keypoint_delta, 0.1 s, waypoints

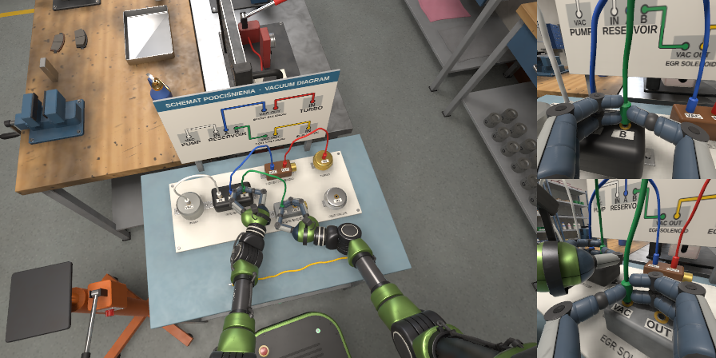R 45 996 352, -67 8 74, 73 -9 68, 4, tips 0 -9 126, 12 12 131, -12 12 131. L -79 979 409, -38 5 92, 92 10 37, 4, tips 0 9 125, 12 -12 131, -12 -12 130. Base. Camera 1075, 0 91 41, 100 0 0

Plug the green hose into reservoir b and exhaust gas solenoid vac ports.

R501506500502501503496502497t500519485i500481488m500481488 L501505499494503498502504501t500482486i500518489m500518489 B500500500
